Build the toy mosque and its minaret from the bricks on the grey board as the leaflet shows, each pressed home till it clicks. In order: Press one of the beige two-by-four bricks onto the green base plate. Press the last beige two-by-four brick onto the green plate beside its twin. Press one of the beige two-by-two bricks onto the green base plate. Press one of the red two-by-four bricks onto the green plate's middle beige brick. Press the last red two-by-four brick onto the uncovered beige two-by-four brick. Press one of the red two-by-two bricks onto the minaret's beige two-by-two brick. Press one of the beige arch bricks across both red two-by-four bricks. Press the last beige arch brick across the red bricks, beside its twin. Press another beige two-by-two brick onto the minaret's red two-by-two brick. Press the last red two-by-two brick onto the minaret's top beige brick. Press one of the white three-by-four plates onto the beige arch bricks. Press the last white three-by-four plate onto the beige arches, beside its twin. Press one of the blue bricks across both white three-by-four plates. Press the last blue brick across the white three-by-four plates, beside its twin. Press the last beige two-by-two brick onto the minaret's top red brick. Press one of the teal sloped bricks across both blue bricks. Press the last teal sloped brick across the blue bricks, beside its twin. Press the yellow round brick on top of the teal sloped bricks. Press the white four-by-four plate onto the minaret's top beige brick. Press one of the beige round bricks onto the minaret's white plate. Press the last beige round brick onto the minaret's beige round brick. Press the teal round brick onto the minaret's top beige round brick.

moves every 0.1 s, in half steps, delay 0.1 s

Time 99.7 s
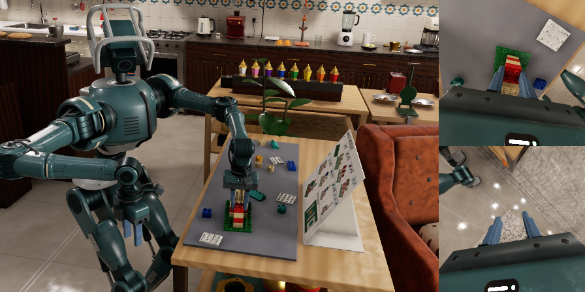C523 R446678494500600500569500428043e371617494 L524680546500600499400500506031e512619621

hold
hold
R504500501500498500535
R526498516500494500500
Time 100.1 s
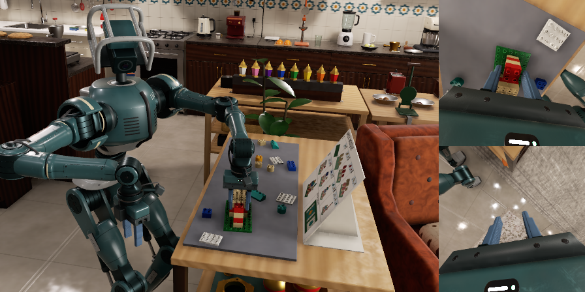C523 R446678494500600500569500428043e371617494 L524680546500600499400500506043e512619621

R551494530500488500500
R573496545500482500500
R583502552500478500500 L500494500
R589506554500476500500 L500468500
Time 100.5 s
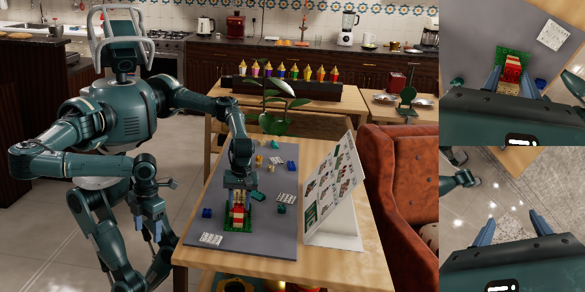C523 R457677501499600500576501435076e380616493 L524680546500600499400500506043e512619621

R591510554500476500500 L503442508500502500500
R589512554501476499500e601494511 L516452545500512500500
R587514553500476497500 L530480582500524500535
R587516553499478499500 L540496602501528501500
